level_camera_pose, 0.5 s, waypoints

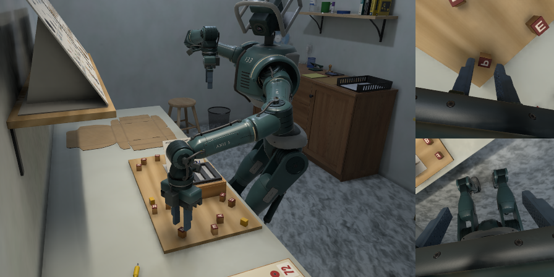R 9 338 1452, 0 100 0, -7 0 100, 110. L -65 569 757, 0 100 0, 76 0 -65, 32. Base. Camera 628, 0 39 92, 100 -1 0
R502585613500600500493500600110 L484642439500600500576500435032 B500500500

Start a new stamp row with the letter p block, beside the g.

R502584613 L484648439500600500576500435012
